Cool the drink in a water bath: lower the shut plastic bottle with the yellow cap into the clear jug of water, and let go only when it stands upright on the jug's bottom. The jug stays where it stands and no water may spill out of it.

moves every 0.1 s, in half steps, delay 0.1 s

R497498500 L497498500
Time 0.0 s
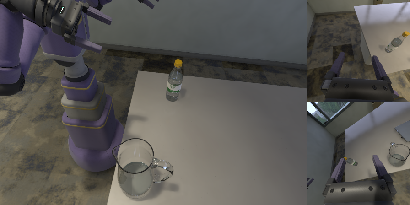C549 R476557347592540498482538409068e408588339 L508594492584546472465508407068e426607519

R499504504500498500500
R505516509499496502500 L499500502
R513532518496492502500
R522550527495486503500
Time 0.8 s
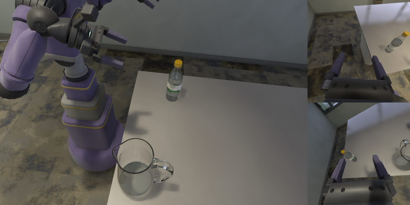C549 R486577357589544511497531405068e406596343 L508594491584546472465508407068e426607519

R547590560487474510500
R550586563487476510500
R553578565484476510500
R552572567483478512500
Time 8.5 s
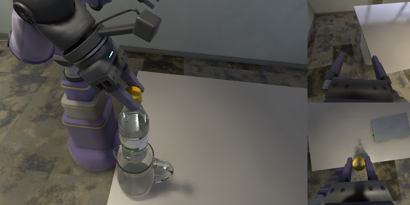C549 R497563305559581492487500401031e437560339 L508594491584546472465508407068e426607519

R496506505
R497518508
R495536506
R495554503
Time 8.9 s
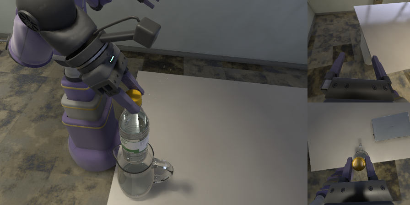C549 R497567305559580492487500401031e436562338 L508594491584546472465508407068e426607519

R495570503502498501500
R495580503
R495584503500500500500
R495584503
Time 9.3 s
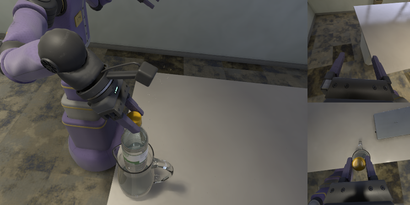C549 R497584305559581493487500401031e427568336 L508594491584546472465508407068e426607519

R495586503
R495584503
R493576502
R493566502
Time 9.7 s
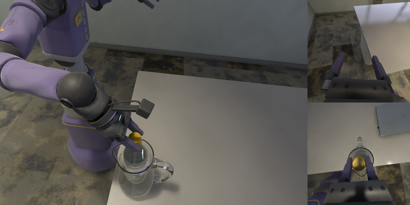C549 R497603305559581493487500401031e419569335 L508594491584546472465508407068e426607519

R495554503
R495542503
R495532503
R495524503
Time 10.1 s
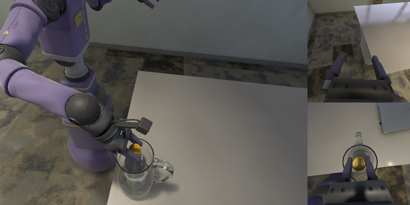C549 R497615305559581493487500401031e419571335 L508594491584546472465508407068e426607519

R495518503
R495512503
R496504502
R496502502
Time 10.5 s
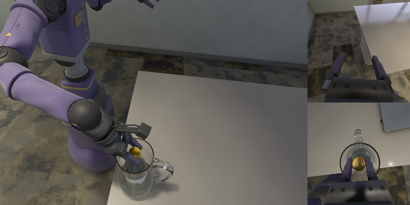C549 R497619305559581493487500401031e419572335 L507594491584546472465508407068e426607519

R498502503
hold
R498504503500500500515
hold
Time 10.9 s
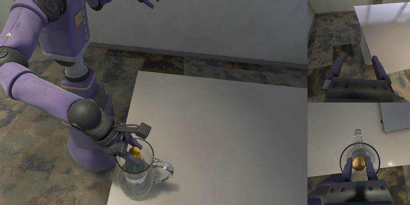C549 R497619305559581493487500401031e419573335 L508594492584546472465508407068e426607519

hold
hold
hold
hold
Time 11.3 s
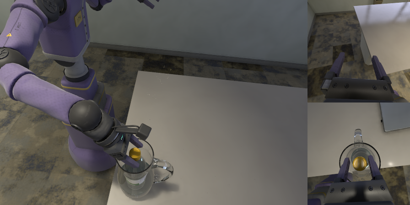C549 R497620305559581493487500401046e420573335 L508594491584546472465508407068e426607519

R495496503
R492488504
R488478503
R481464505
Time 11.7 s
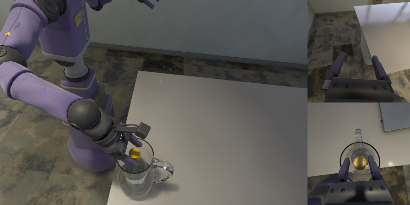C549 R496619306559581493487500401046e419572335 L508594491584546472465508407068e426607519

R473450504500500500522
R468434505
R467426507
R471430508
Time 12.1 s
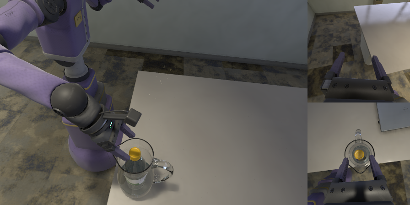C549 R491607306559581492487500401059e414560335 L508594491584546472465508407068e426607519

R477440507
R485458503
R490474503
R493486502
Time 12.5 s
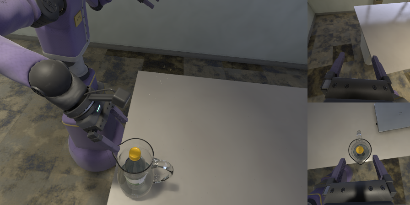C549 R487596307559581493487500401068e410551337 L507594491584546472465508407068e426607519

hold
hold
R498498503
hold
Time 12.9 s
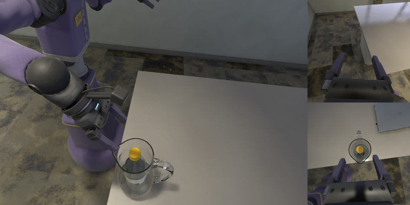C549 R486595307559581493487500401068e409550337 L508594491584546472465508407068e426607519

hold
hold
R497498500
hold
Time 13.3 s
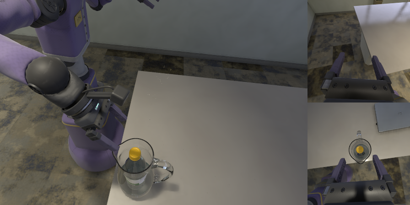C549 R486595307559581493487500401068e409550337 L508594491584546472465508407068e426607519

hold
hold
hold
hold
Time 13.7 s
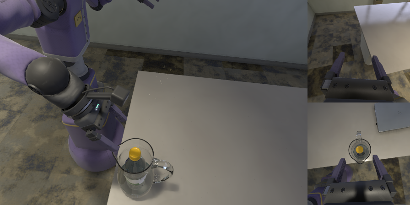C549 R486595306559581493487500401068e409550337 L508594491584546472465508407068e426607519

hold
hold
hold
hold
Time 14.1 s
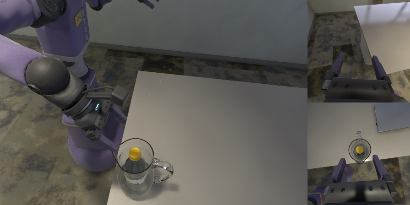C549 R486595306559581493487500401068e409550337 L508594491584546472465508407068e426607519

done
